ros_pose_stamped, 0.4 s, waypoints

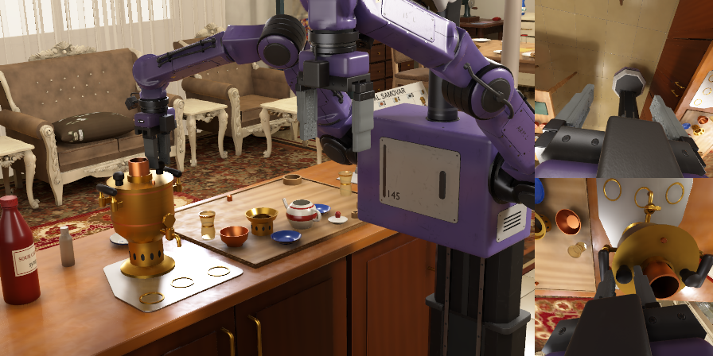R 368 -577 1191, 0 0 -100, 97 25 0, 32. L 560 170 1409, 0 0 -100, 0 -100 0, 94. Base. Camera 1360 912 1684, -64 -71 -29, -74 68 -3
right_pose: {position: {x: 0.3678, y: -0.5768, z: 1.1907}, orientation: {x: -0.611, y: -0.792, z: 0.001, w: 0.001}}
right_gripper: {position: 0.0323}
left_pose: {position: {x: 0.5604, y: 0.1696, z: 1.4091}, orientation: {x: -1.000, y: 0.000, z: -0.001, w: 0.000}}
left_gripper: {position: 0.0940}
base: {forward: 0.0000, left: 0.0000, turn_left: 0.000}

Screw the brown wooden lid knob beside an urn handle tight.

right_pose: {position: {x: 0.3678, y: -0.5773, z: 1.1912}, orientation: {x: -0.571, y: -0.821, z: 0.001, w: 0.002}}
right_gripper: {position: 0.0003}
left_pose: {position: {x: 0.5605, y: 0.1698, z: 1.4092}, orientation: {x: -1.000, y: 0.000, z: -0.001, w: 0.001}}
